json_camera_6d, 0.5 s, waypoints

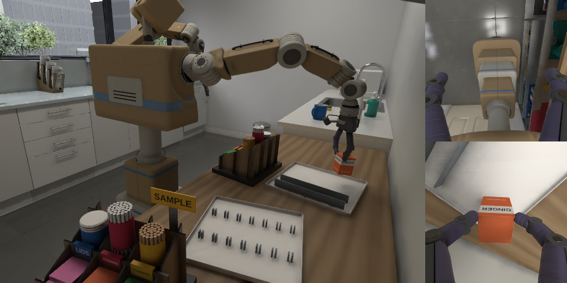R 471 46 949, -2 94 33, 0 -33 94, 45, tips 0 -31 146, 0 31 146. L -91 -264 1382, -3 95 32, 85 19 -49, 126, tips 0 75 146, 0 -74 147. Base. Camera 1309, 3 -95 -32
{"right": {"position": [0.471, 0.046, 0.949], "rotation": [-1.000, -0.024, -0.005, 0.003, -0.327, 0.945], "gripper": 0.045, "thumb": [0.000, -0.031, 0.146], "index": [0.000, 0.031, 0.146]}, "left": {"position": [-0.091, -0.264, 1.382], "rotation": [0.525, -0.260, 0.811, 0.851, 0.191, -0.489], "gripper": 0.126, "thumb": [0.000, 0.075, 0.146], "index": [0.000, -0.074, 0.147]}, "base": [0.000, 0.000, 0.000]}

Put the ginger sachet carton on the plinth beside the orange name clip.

{"right": {"position": [0.469, 0.044, 0.947], "rotation": [-1.000, -0.021, -0.004, 0.003, -0.328, 0.945], "gripper": 0.031, "thumb": [0.000, -0.022, 0.144], "index": [0.000, 0.018, 0.144]}, "left": {"position": [-0.094, -0.265, 1.380], "rotation": [0.525, -0.262, 0.810, 0.851, 0.191, -0.490], "gripper": 0.126, "thumb": [0.000, 0.075, 0.146], "index": [0.000, -0.074, 0.147]}, "base": [-0.062, 0.054, 0.000]}
